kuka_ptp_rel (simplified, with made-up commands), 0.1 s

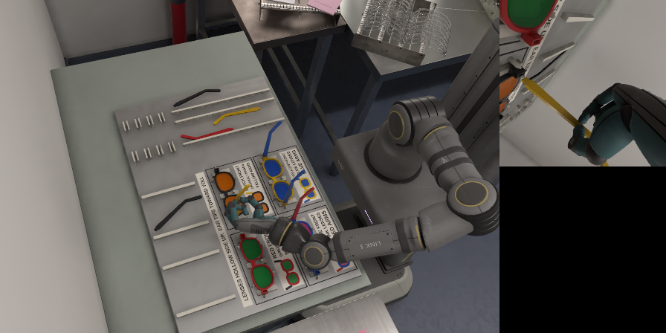R joints -85 71 -63 112 -46 40 49, 486 3 126, 2 -100 -9, 100 2 0, 0, tips 15 30 90, 16 46 92, 5 38 52. Torso joints 569. Base. Camera 715 460 1088, -25 -46 -85, -93 35 9

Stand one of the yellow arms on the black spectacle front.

PTP_REL {A1 0.01, A2 0.21, A3 0.11, A4 -0.08, A5 0.03, A6 -0.02, A7 0.25}
GRIP(0.5)
